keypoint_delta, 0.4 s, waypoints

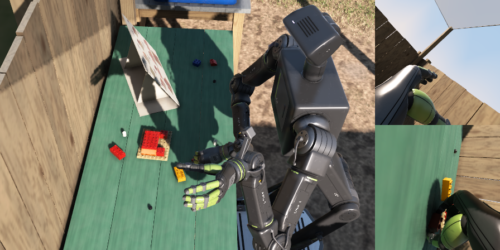R 67 1501 1155, -48 64 60, -77 1 -63, 23, tips 14 20 124, 14 74 125, 7 44 66, -10 42 59, -22 41 53. L 8 890 629, -98 -16 -11, -16 35 92, 96, tips 15 12 123, 21 -106 124, 4 -106 125, -13 -107 122, -28 -104 102. Base. Camera 1512, 1 74 67, 100 -2 0

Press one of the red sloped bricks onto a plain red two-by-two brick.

R499500500507499505495500495t501496500i501508500m500500508r500498505l500499505 L500500500 B500500500
